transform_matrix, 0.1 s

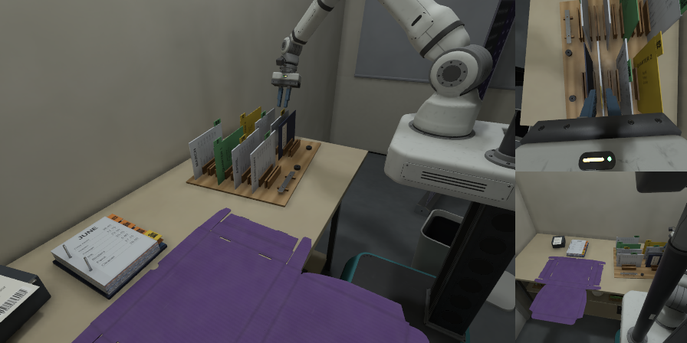R 612 -89 201, -4 42 -91, 99 12 1, 17. Base. Camera 125 904 535, 45 -73 -51, -86 -51 -3
matrix: -0.110 0.993 -0.044 0.612 0.899 0.118 0.422 -0.089 0.425 0.007 -0.905 0.201; gripper: 0.017
base: 0.000 0.000 0.000

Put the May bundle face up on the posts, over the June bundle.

matrix: -0.109 0.993 -0.047 0.612 0.901 0.119 0.417 -0.088 0.419 0.003 -0.908 0.202
